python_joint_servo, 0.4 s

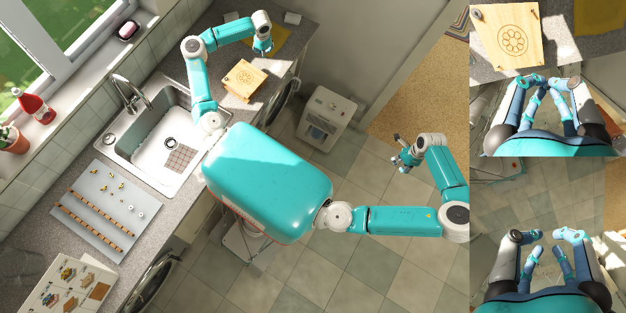R joints 116 84 -118 109 112 -72 96, 419 -380 230, 0 0 -100, 50 -86 0, 26, tips 0 -20 123, 20 0 123, 0 20 123, -20 0 123. L joints 80 72 -68 89 -87 86 74, 532 374 244, 18 0 -98, 76 63 14, 10, tips 0 11 121, 13 0 122, 0 -13 122, -13 0 122. Torso joints 558. Base. Camera -300 -132 1438, 27 23 -93, 61 -80 -3
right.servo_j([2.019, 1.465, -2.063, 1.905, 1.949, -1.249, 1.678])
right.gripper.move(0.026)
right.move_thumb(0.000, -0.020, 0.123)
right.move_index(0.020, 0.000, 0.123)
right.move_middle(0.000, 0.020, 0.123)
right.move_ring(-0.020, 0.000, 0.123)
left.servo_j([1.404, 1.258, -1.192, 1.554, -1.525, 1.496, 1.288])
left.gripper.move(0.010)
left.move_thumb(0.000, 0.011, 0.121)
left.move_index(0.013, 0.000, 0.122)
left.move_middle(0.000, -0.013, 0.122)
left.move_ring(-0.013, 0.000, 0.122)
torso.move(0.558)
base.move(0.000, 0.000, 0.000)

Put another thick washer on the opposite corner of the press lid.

right.servo_j([2.020, 1.463, -2.062, 1.905, 1.949, -1.249, 1.680])
right.gripper.move(0.027)
left.servo_j([1.224, 1.292, -1.227, 1.724, -1.724, 1.232, 1.418])
left.gripper.move(0.000)
left.move_thumb(0.000, 0.002, 0.118)
left.move_index(0.002, 0.001, 0.116)
left.move_middle(-0.001, -0.003, 0.117)
left.move_ring(-0.001, 0.001, 0.115)
